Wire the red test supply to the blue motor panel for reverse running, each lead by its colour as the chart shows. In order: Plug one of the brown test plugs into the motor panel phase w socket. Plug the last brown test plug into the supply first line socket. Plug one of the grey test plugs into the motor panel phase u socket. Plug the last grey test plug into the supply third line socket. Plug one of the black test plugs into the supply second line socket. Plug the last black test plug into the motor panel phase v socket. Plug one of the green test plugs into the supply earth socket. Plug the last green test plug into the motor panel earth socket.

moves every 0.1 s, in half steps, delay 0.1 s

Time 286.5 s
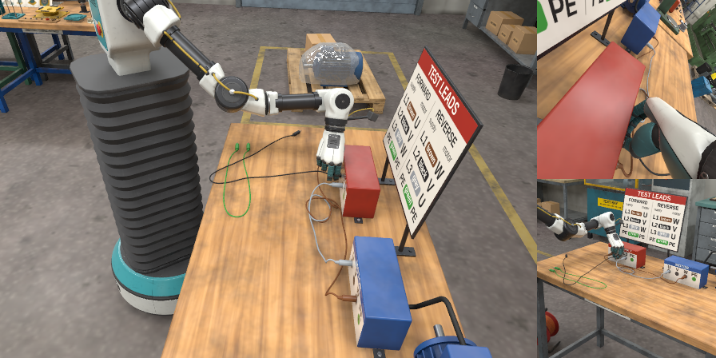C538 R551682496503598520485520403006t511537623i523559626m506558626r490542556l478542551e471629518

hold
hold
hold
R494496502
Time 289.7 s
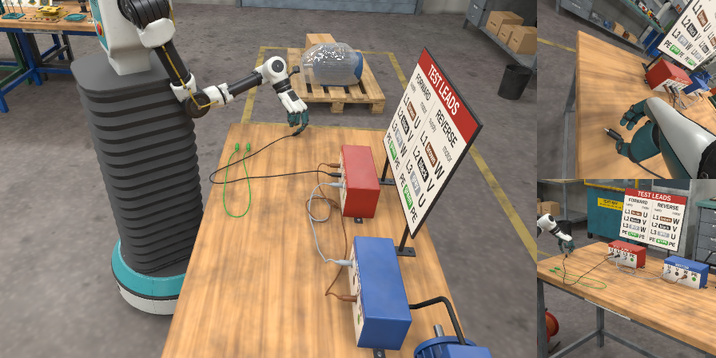C538 R527687574500600500573500431026t515526625i524567626m506567625r490540566l479539560e436655562

R500528502
R498516500
R498506502
hold
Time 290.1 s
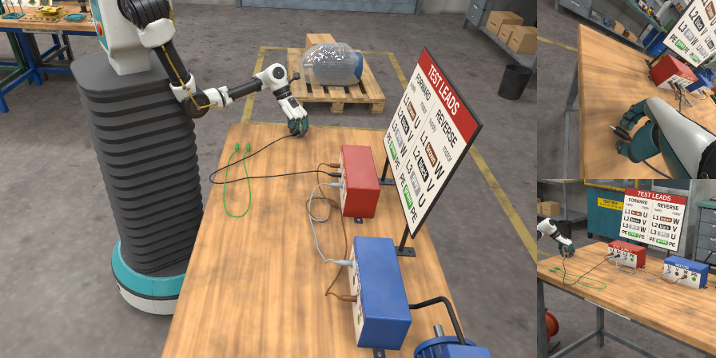C538 R527692574500600500573500431026t515526625i524567626m506567625r490540566l479539560e435656562

hold
Rt500506500i500494500m500495500
hold
Rt500506500i500493500m500495500
Rt500506500i500493500m500495500
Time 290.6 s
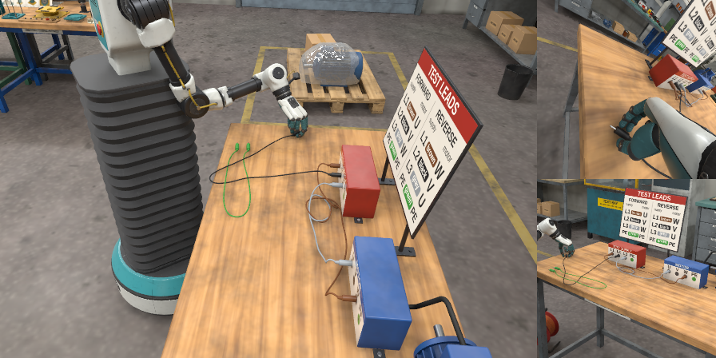C538 R527692574500600500573500431016t515531625i524561626m506562625r490540566l479539560e435655562

Rt500506500i500493500m500495500
R498500500m500495500
Rt501505498m500499499
Rt501510497i498495498m500497498r500500499l500500499
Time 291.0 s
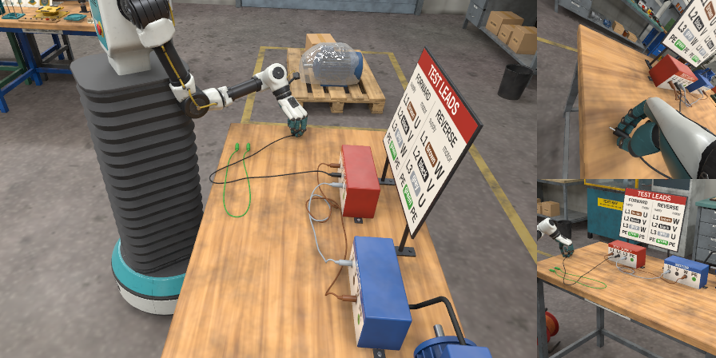C538 R527692574500600500573500431010t515532625i525557627m506559626r490540566l479539560e435655562

Rt502515495i498493497m500495497r500500497l500500497
Rt502516495i498492497m500494497l501500497
R496498500r500500497
R496486500i498492497r500500497l501501497
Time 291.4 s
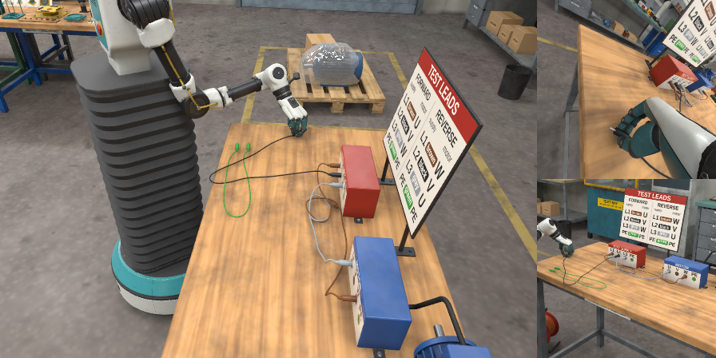C538 R527692574500600500573500431009t515534625i524557626m506559625r490540563l479539557e435656562

R498468498
R500438482500504500500r500500497l500500498
R502422456500510500500r500500497l500500498
R502432410500518500500
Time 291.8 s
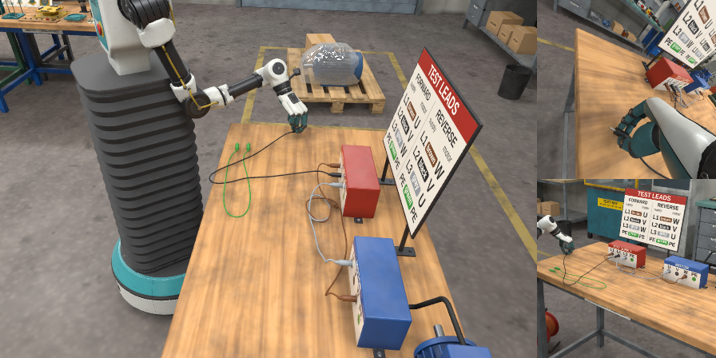C538 R527683571500600500571500430009t514534625i524557626m506558625r491540559l479540554e437655560

R501458372500524500500
R501476346498528500500r499501498l500501499
R503480340498530500500
R503480342498530500500
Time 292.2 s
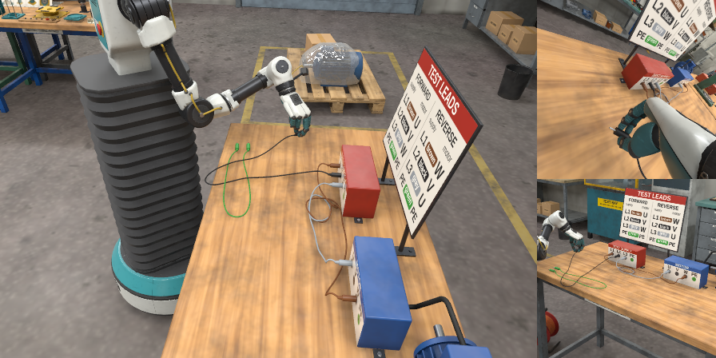C538 R528677545500600500558500419009t514534625i524557626m506558625r490541557l479541552e442654536

R503480344500530500500r500501499l500501499
R503482350500528502500
R503482362500526502500
R502484394500522500500r500502499
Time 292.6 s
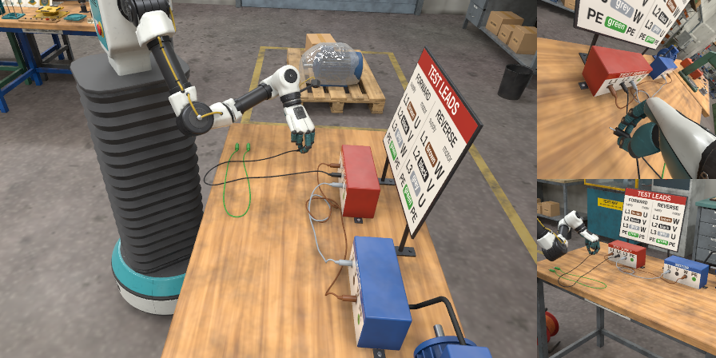C538 R529675517500600500542500409009t514534625i524557626m506558625r490542556l478542551e446641505

R500488430498514500500
R500492466498508500500
hold
hold
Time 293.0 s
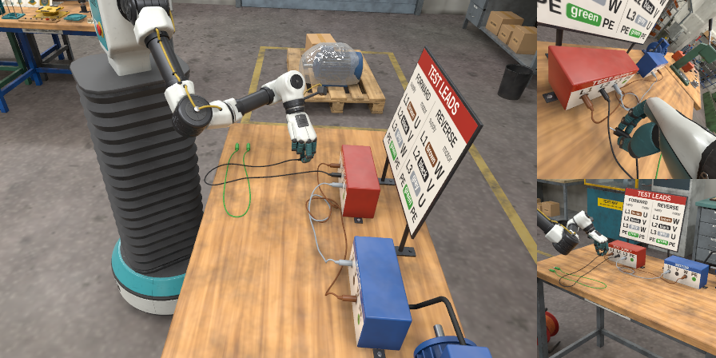C538 R529673507500600500536500407009t514534625i524557626m506558625r490543556l478542551e447633495

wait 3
R500498502
R500498502
hold
hold
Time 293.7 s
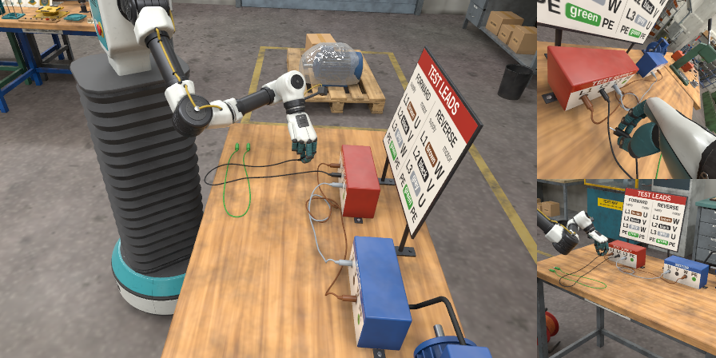C538 R530674507500600500536500407009t514534625i524557626m506558625r490543556l478542551e447633496

B499499500
B498497500
B495493500
B492488500
B489484500
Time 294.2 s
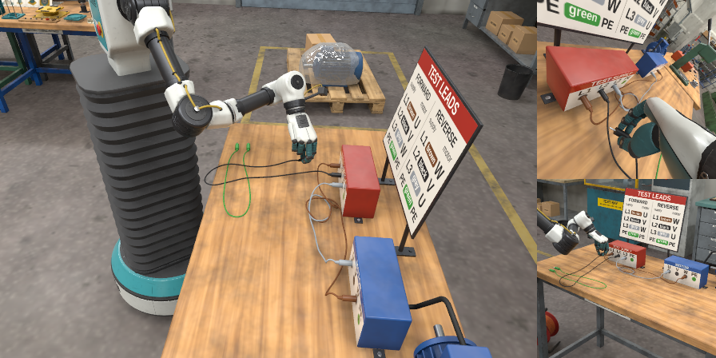C538 R530674505500600499536500407009t514534625i524557626m506558625r490543556l478542551e447633492

B487480500
B485476500
B483473500
B481471500
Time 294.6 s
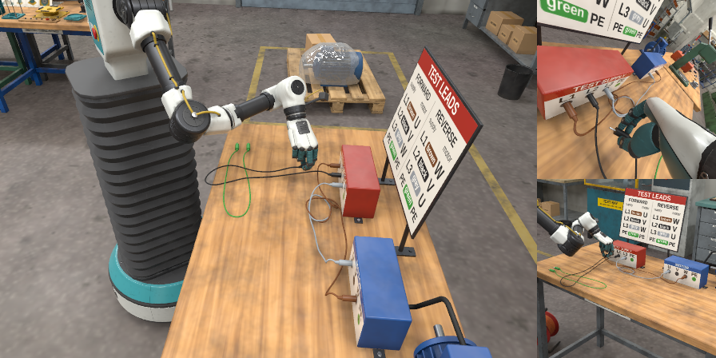C538 R529674494500600500536500407009t514534625i524557626m506558625r490543556l478542551e447633482

B479468500
B478466500
B476464501
B475464501
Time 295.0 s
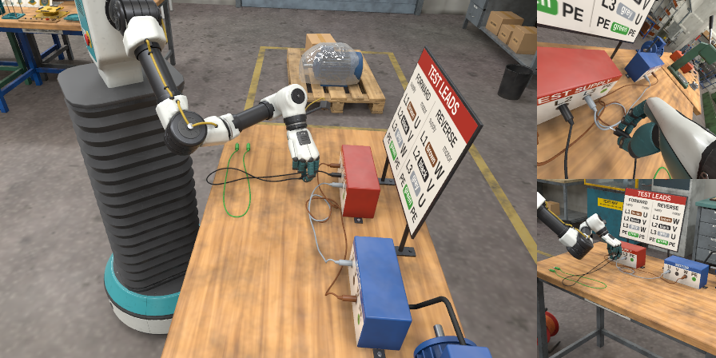C538 R529674479500600500536500407009t514534625i524557626m506558625r490543556l478542551e446633465

B475463500
B475462500
B476462500
B476463500
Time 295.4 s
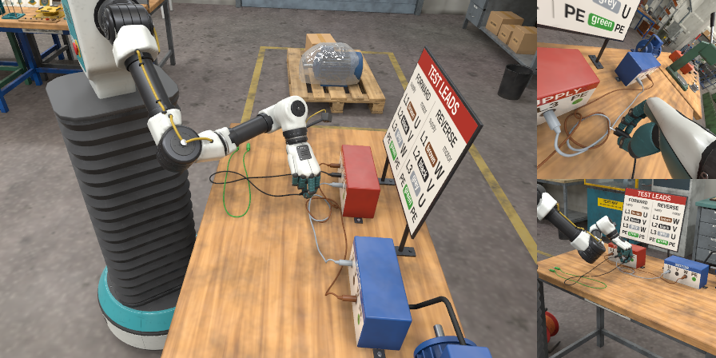C538 R528674461500600500536500407009t514534625i524557626m506558625r490543556l478542551e446633447

B477465500
B477466500
B479469500
B481471500
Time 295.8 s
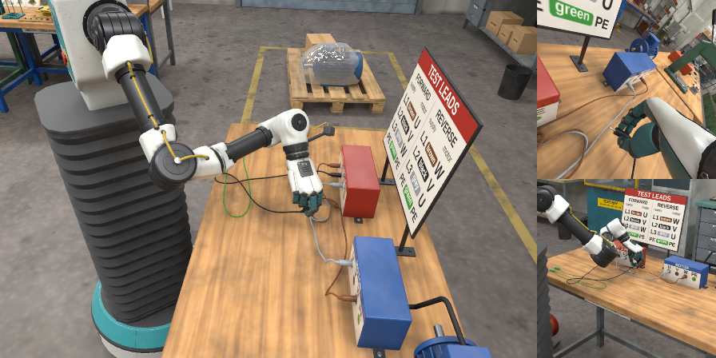C538 R527674443500600500536500407009t514534625i524557626m506558625r490543556l478542551e445633430

B483474500
B485477500
B488481500
B490485500
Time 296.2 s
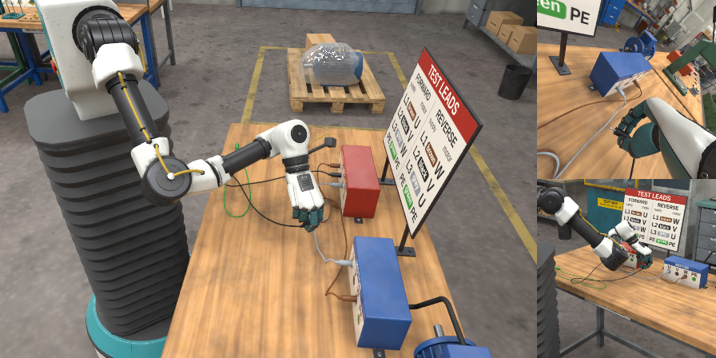C538 R527674431500600500536500407009t514534625i524557626m506558625r490543556l478542551e445634419

B492489500
B495493500
hold
hold
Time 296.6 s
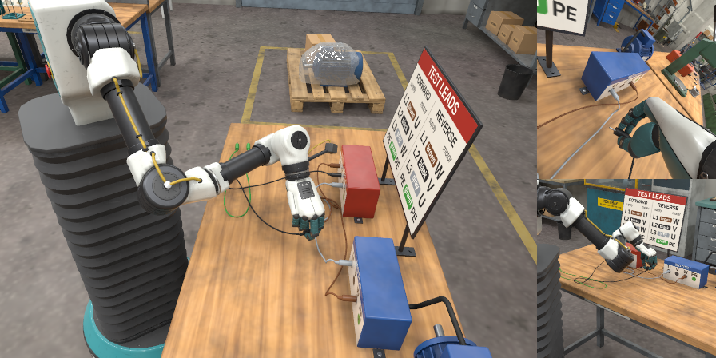C538 R526674426500600500536500407009t514534625i524557626m506558625r490543556l478542551e444634415

hold
hold
hold
hold
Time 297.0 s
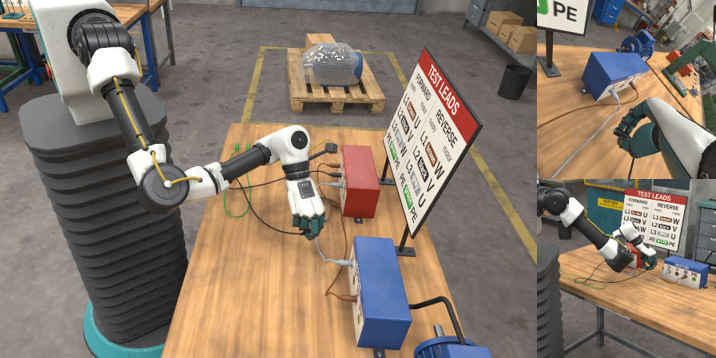C538 R527674427500600500536500407009t514534625i524557626m506558625r490543556l478542551e444633415

Rt503515495i499493497m499495498
hold
hold
hold
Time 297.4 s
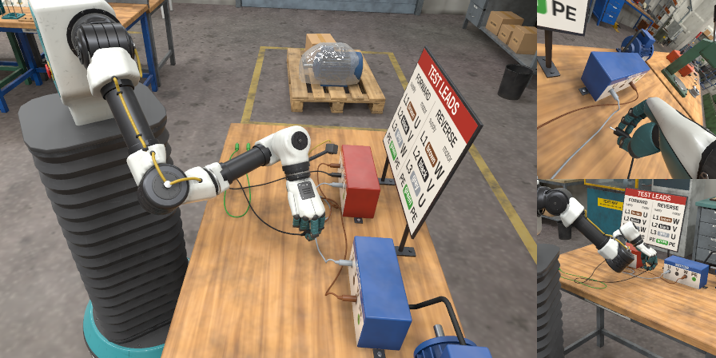C538 R527674426500600500536500407009t515534625i525557626m506559625r490543556l478542551e444633415

hold
hold
R500498486500508500500
R502498466500516500500
R504498434500528500500
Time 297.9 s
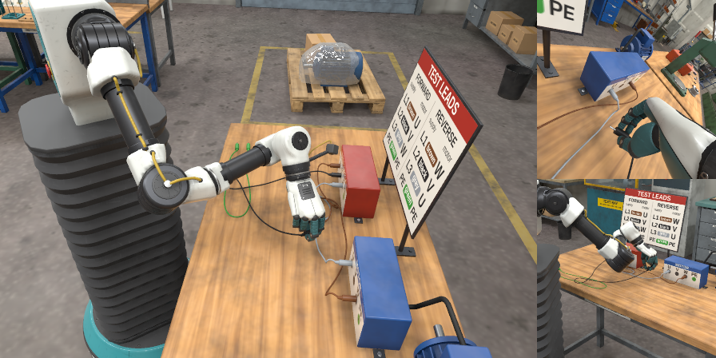C538 R527674424500600500532500405009t515534625i525557626m506559625r490543556l478542551e445632414

R506500410500538500500
R508500394500546500500
R512504396500546500500
R528516412500538500500
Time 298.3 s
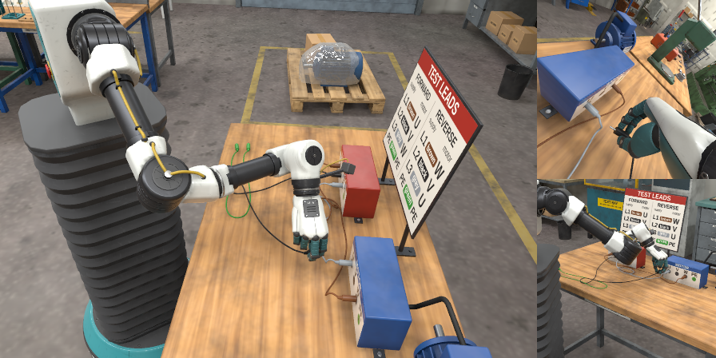C538 R529675406500600500506500400009t515534625i525557626m506559625r490543556l478542551e449622408

R540528438500526500500
R540530470498514500500
R530524490498506500500
R516512502
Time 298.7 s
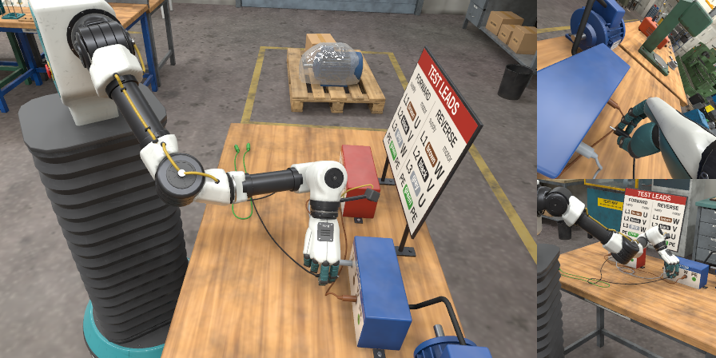C538 R536680397500600501493501400009t515534625i525557626m506559625r490543556l478542551e455628418

hold
hold
hold
hold
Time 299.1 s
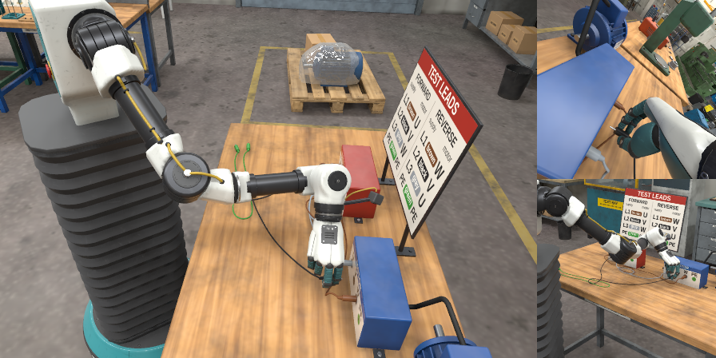C538 R536681397500600500494500400009t515534625i525557626m506559625r490543556l478542551e456629420

R498496502
R496494502
hold
hold
hold
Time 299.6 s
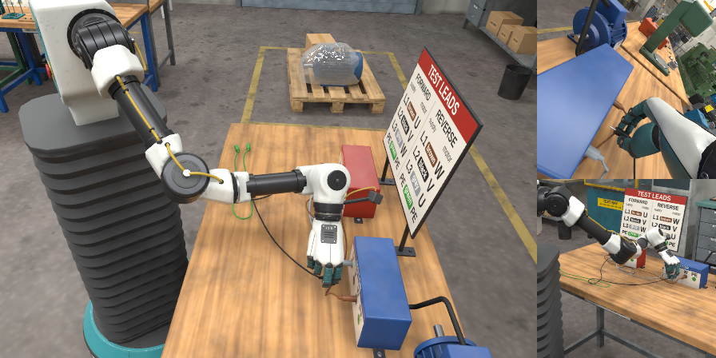C538 R536681397500600500494500400009t515534625i525557626m506559625r490543556l478542551e456629419

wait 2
R508496498
R518498496498498498500
R526498496
R526498498
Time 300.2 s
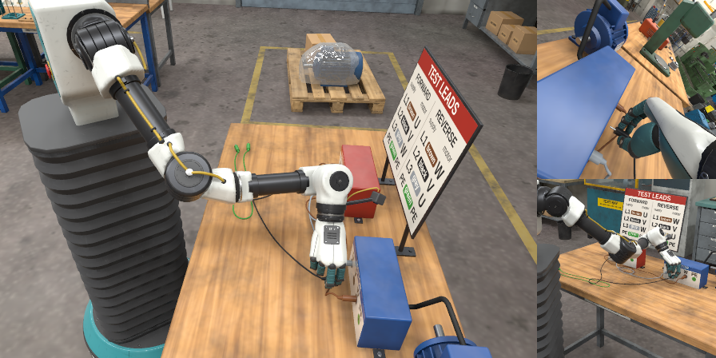C538 R539681396500600500494500400009t515534625i525557626m506559625r490543556l478542551e458630423

R522496500500500500500
R516496502
R512496502
R508494502
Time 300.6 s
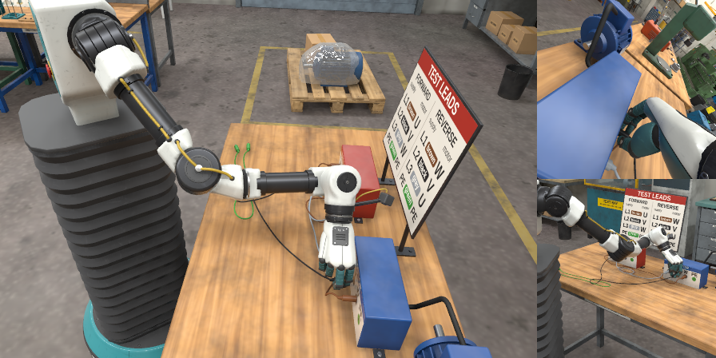C538 R543681396500600500494500400009t515534625i525557626m506559625r490543556l478542551e462630427

Rt501514495
R502496502
R500496502
R500496502
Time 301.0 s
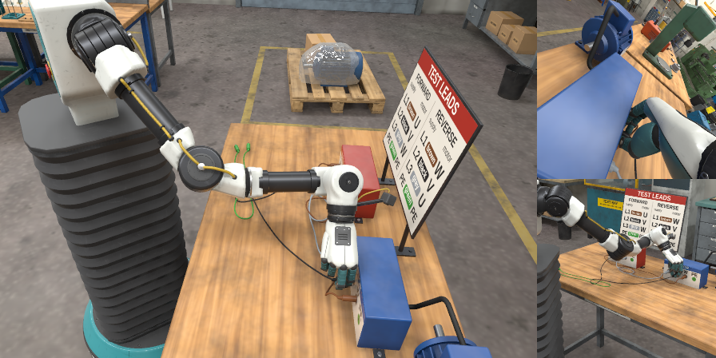C538 R544681396500600500494500400009t514534624i525557626m506559625r490543556l478542551e463629429

hold
R502494502
R506494504
R510494504
